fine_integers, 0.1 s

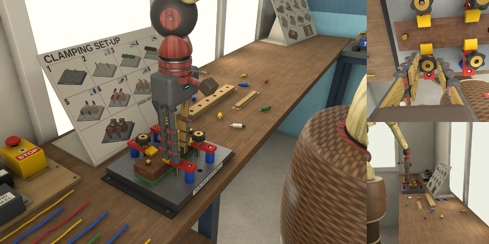R 374 245 99, 0 0 -100, 7 -100 0, 31. Base. Camera 7 630 460, 59 -65 -49, -75 -67 -1
37437,24462,9921,31389,1021,6,3108,0,0,0

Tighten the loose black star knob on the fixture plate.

37437,24529,9959,30603,-7001,-10,2135,12,6,0
